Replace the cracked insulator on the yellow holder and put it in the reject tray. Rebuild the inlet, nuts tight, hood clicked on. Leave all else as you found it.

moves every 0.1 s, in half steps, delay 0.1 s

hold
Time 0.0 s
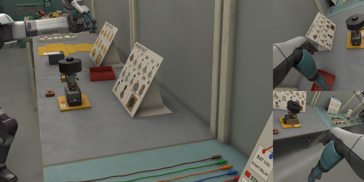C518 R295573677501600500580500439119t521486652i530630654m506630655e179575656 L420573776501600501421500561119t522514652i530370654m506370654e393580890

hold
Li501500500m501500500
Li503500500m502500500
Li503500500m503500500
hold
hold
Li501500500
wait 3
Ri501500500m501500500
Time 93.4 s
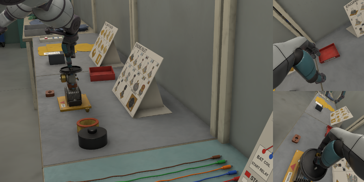C518 R414602689500600500484500599003t521541653i524575654m509553585e395506562 L385574790500600501405500470070t521487653i534397655m509397654e273574834

R502502501499412502500m500500497
R501502502499394502500e560560571
R501502502498382501500t501509498i502487496m500501498
R501500504498378501500
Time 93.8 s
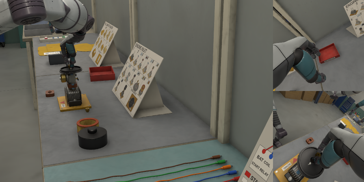C518 R414603689500600500429500571002t521542652i524576655m509554581e407522568 L386574790500600501405500470070t521487653i534397655m509397654e273574834

R501500504496376501500m500502498e544520621
R501500502496376501500e532504624
R499500502496376499500
R499500502496376499500e513494600
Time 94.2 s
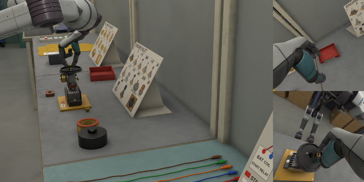C518 R414603689499600501401500490004t521542653i524576655m509556579e416527590 L386574790499600501405500470070t521487653i534397655m509397654e273574834

R499500502495376497500
R499500502495376497500e502486570
R498500501497376497500
R498500501497376497500e496482524
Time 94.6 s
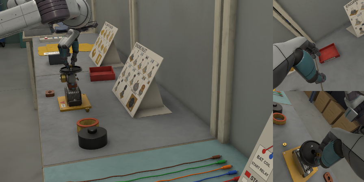C518 R414603689499600501446500416004t521542653i524576655m509556579e418527607 L386574790499600501405500470070t521487653i534397655m509397654e273574834

R498500501499376496500
R498500499499376496500e493482479
R499500498499376498500
R499500498499376498500e488484431
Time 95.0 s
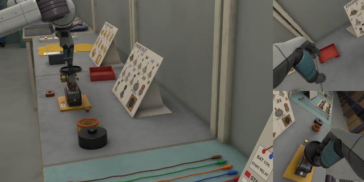C518 R413603689500600500532500405004t522542653i524575655m509556579e417524607 L386574790500600501405500470070t521487653i534397655m509397654e273574834

R499500498501376498500
R499500498504376499500t501511496i501489496e478500382
R499502498504380499500
R499502498504384499500e467528356
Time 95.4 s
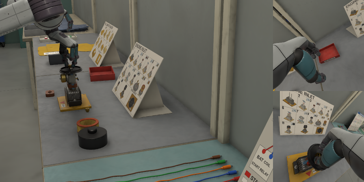C518 R413603689500600499594500465004t521541653i524575654m509556579e414523589 L386574790500600501405500470070t521487653i534397655m509397654e273574834

R499500498504390501500
R499500498504396501500
R499502498504404501500t501508498i502491498e455522396
R499502498504414501500t500503499i500497499e456500418
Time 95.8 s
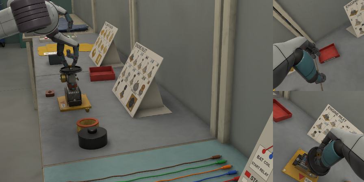C518 R414603689500600499590500543004t522542652i524575654m509556579e407530563 L386574790500600501405500470070t521487653i534397655m509397654e273574834

R500500500505422503500t500499500i500500499
R500502500503428503500i500500499e478516456
R502502499505444503500t500499500
R502500501504472501500t500499500i500499500
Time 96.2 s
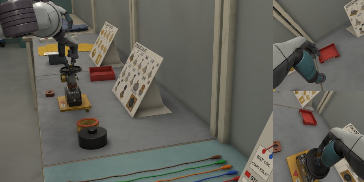C518 R414603688500600499552501585006t522541652i524578654m509556579e401531551 L385574790500600501405500470070t521487653i534397655m509397654e273574834

hold
hold
R498500501501500502500
Rt499500500
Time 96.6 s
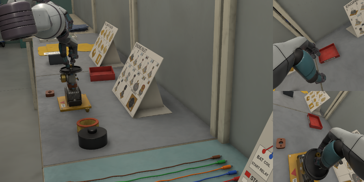C518 R414603689500600501541499591007t522539652i524577654m509556578e400533549 L386574790500600501405500470070t521487653i534397655m509397654e273574834

hold
R500496500500516500500e504510501
R498492499500544500500e512524507
R498486501500566500500e518510522
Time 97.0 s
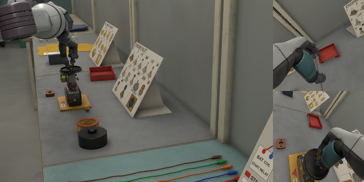C518 R414602688499600501545500589007t521539652i524577654m509556578e400533550 L386574790500600501405500470070t521487653i534397655m509397654e273574834

R498484501499578498500t501500500e522480546
R499480502498586499500e528458569
R499480502498592499500e532446591
R499484504498600499500t500499500i500500501m500500502e535442613
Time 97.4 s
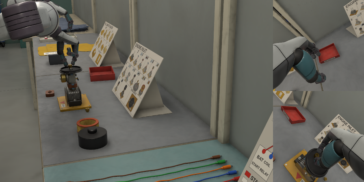C518 R414599688499600502584500554007t522539652i524577654m509556578e404532557 L386574790500600501405500470070t521487653i534397655m509397654e273574834

R499492502497606497500t500498501i500502501m500499506e536448633
R499498504495612497500m500497507e536458646
R499498504495618497500t500498501i500502500m500499508e530466647
R499498504494618500500e528494631
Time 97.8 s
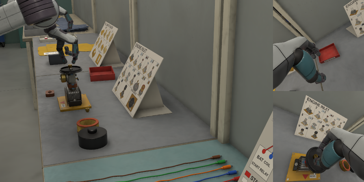C518 R413598688500600503598501482009t522537653i524579655m509554584e411522581 L386574790499600501405500470070t521487653i534397655m509397654e273574834

R501498504494610500500m500501505
R501500502494604500500
R501500502496610499500m500500503e506496571
R501500502498618501500m500500503e501492553
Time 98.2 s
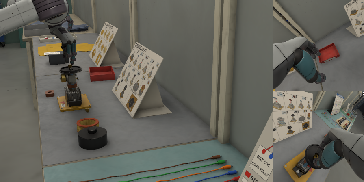C518 R413597689501600502555501416011t522536653i524580655m509554590e416523602 L386574790499600501405500470070t521487653i534397655m509397654e273574834

R501500502498622501500
R502500501499624502500e503506510
R504502501499624502500
R504498501499624502500e500506467
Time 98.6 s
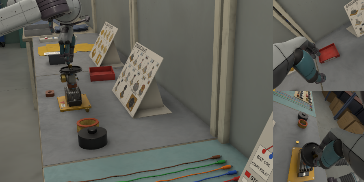C518 R413598689502600500472501404011t522536653i524580655m509554593e417523608 L385574790500600501405500470070t521487653i534397655m509397654e273574834

R502500499501624502500
R501500498502624501500e493504423
R501500498502624501500
R501498498502626501500e476494392
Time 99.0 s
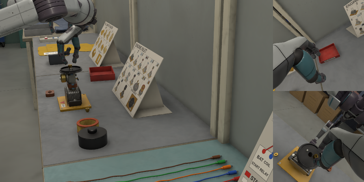C518 R414598689501600498408501462011t522536653i524580655m509554593e416524598 L386574790500600501405500470070t521487653i534397655m509397654e273574834

R501498498504626501500
R501500498504624501500e456482379
R499506498504622501500
R499514498506620500500t500502500i500499500e439458400
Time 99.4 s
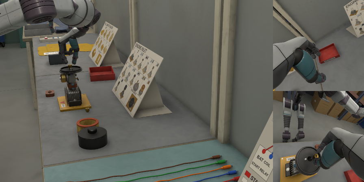C518 R414598689500600497413501549011t522536653i524580655m509554593e410521577 L386574790500600501405500470070t521487653i534397655m509397654e273574834

R499516498506606498500t500505500i500496500e439446425
R500512500506590498500t500505500i500495500e443432455
R498512501504580499500t500501500i500499500
R500510500504558499500t500504498i500496498m500500498
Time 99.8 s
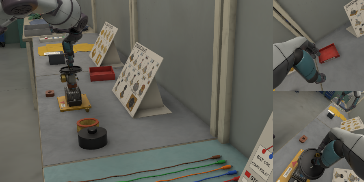C518 R414601689499600499471501596006t522540653i523578655m509554593e398510563 L386574790500600501405500470070t521487653i534397655m509397654e273574834

R500504500503528497500t501509497i502491497m500499496
Rt501513496i502488496
Rm500500496
Ri501489497m500500496
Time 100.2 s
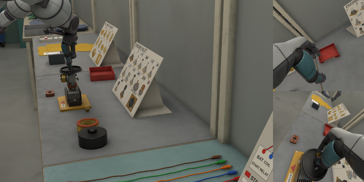C518 R414603689499600501497499600003t521541653i524576654m509553590e392499564 L385574790500600501405500470070t521487653i534397655m509397654e273574834

Rm500500496
R500500500500492500500m500500496
R500500500500468500500m500500496
R502500499500442500500
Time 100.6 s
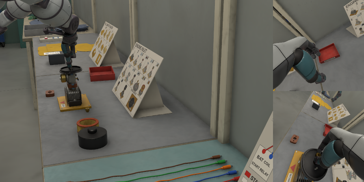C518 R414602689499600501495499600003t521542653i524575654m509554585e392500563 L385574790500600501405500470070t521487653i534397655m509397654e273574834

R504500499500430500500m500500496
R502500501499414502500
R501500504498396501500
R503502503499384502500i502487496m500502498e559548594
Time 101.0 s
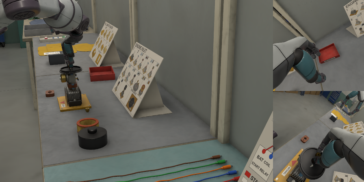C518 R414602689500600500448500586002t522543652i524576655m509554580e403518564 L386574790500600501405500470070t521487653i534397655m509397654e273574834

R501500504499380502500
R499500504496376501500
R499500504496376499500e534506625
R499500504496376499500
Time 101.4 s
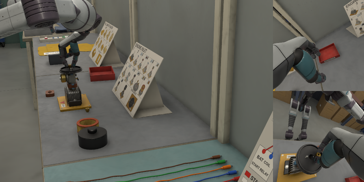C518 R414602689500600501401499517003t522542652i524576654m509556578e414527583 L386574790499600501405500470070t521487653i534397655m509397654e273574834

R499500502496376499500e515494606
R499500502496376499500
R499500502497376497500e502486572
R498500501497376497500
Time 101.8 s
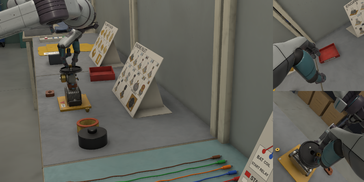C518 R414603689499600501425500434003t522542652i524576654m509556578e417527603 L386574790499600501405500470070t521487653i534397655m509397654e273574834

R498498501497376497500e497486530
R498500501497376497500e496484507
R498500499499376496500
R498498499499376498500e491482459
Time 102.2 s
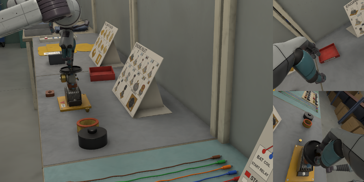C518 R414603689499600500505500400004t521542652i524576654m509556578e417525609 L386574790500600501405500470070t521487653i534397655m509397654e273574834

R498500499501376498500
R499500498501376498500e485488411
R499500496502374499500
R499500496502378499500e474510366
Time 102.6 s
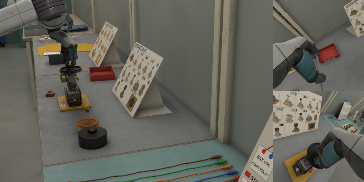C518 R413603689500600500581500442004t522542653i524576654m509556578e415523597 L386574790500600501405500470070t521487653i534397655m509397654e273574834

R499500496504382499500
R499500498504388501500e462536359
R499502498504396501500
R499502498504402501500t501510497i501490497e456532387
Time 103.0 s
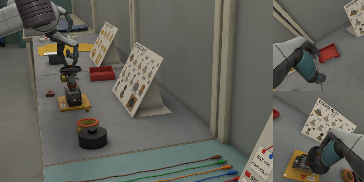C518 R414602689500600499597500522004t522542653i524576654m509556578e409527571 L386574790500600501405500470070t521487653i534397655m509397654e273574834

R499502498504412501500t500504499i500496499e455506414
R502500499505422503500t500499500i500499500
R502500499505428503500i500501500e475518453
R502502499505440503500t500499500
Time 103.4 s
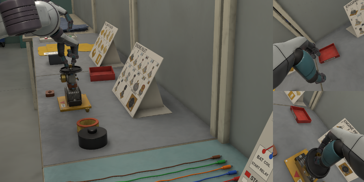C518 R414602689501600499565500576005t522541653i524577655m509556578e402530554 L385574790500600501405500470070t521487653i534397655m509397654e273574834

R502502499504466501500t500499500
R500500500502488501500t500498500i500501500
hold
Rt500499500
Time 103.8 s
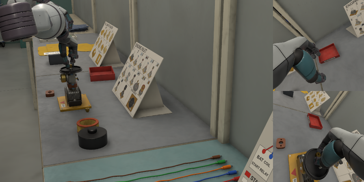C518 R414602688500600501541499591007t522539653i524578655m509556578e400533549 L386574790500600501405500470070t521487653i534397655m509397654e273574834

R500498500500512500500t500499500m500499502
R500494500500540500500t500498500m500499507e512522507
R498488501500564500500i500501500m500497506
R498486501500574500500m500500508
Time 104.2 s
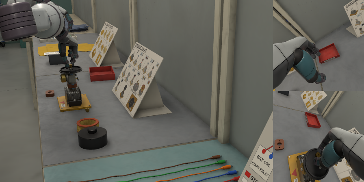C518 R414602688500600501551499586009t522538653i524579655m509555581e401534550 L386574790500600501405500470070t521487653i534397655m509397654e273574834

R499482502499582498500m500500506
R499482502498590499500m500501505e531450587
R499484504498598499500e535442611
R499492504498606499500m499500503e536444631
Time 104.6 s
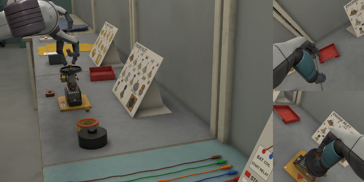C518 R414599688499600502590500543010t522537653i524580655m509554590e406530561 L386574790500600501405500470070t521487653i534397655m509397654e273574834

R499496504495612497500e537454643
R499498502495618497500e530464649
R499498504496620499500
R501500504494612500500e525510611
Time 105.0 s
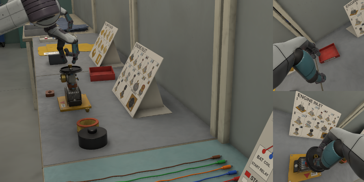C518 R413597689500600503594501465010t522537653i524580655m508554592e413521586 L386574790499600501405500470070t521487653i534397655m509397654e273574834

R501500502494604500500
R500502500496608501500e508504572
R501500502496616501500e501490560
R501500502496622501500
